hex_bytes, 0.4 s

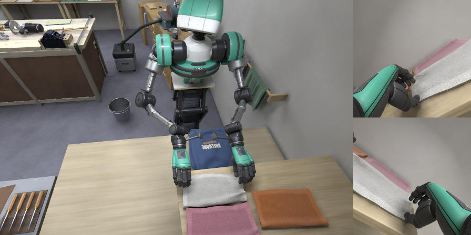R 57 748 269, 6 82 -57, 9 -58 -81, 32, tips 15 24 124, 21 71 125, 4 71 125, -13 72 121, -28 74 109. L 292 748 284, 7 82 -57, -10 58 81, 32, tips 15 -24 124, 21 -71 125, 4 -71 125, -13 -72 122, -28 -74 109. Base. Camera 1126, 2 77 64, 100 -2 0

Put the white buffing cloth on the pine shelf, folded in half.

8007CE7F49A77E97F07FE7FE7B47FA8018288007FF83480180082780180C82380080586A7DC65C7FF7FD7BE8048498048007E88008007E88008007DB8017FF7DA800800800800
